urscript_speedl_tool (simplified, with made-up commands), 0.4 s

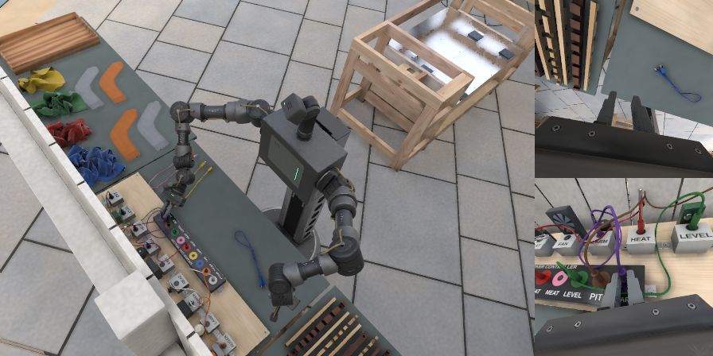R -342 1674 888, -46 55 -70, -83 0 55, 12. L 221 1502 456, 22 94 26, -76 0 65, 27. Base. Camera 1745, 8 83 56, 100 -9 0

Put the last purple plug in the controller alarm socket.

right: speedl(in_tool([-0.030, 0.000, 0.021, -0.01, -0.03, 0.00]), a=5)
right: rq_move(254)
left: speedl(in_tool([0.000, 0.000, 0.000, 0.00, 0.00, 0.00]), a=5)
left: rq_move(192)
set_base([0.000, 0.000, 0.000])
